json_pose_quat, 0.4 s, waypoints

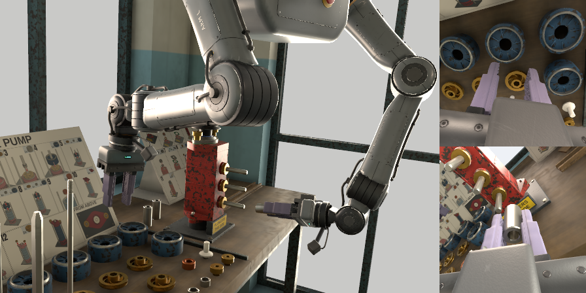R 33 -85 91, 94 33 -10, 24 -83 -51, 24. L 199 276 136, 5 7 -100, -7 -99 -7, 36. Base. Camera -626 778 452, 70 -69 -18, -70 -71 7
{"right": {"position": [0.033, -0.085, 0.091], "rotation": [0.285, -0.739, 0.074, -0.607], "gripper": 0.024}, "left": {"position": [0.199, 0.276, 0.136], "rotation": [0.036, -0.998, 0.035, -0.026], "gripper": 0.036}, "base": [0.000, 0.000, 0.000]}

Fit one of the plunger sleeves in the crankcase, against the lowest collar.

{"right": {"position": [0.033, -0.057, 0.092], "rotation": [0.294, -0.706, 0.066, -0.641], "gripper": 0.017}, "left": {"position": [0.200, 0.276, 0.136]}}
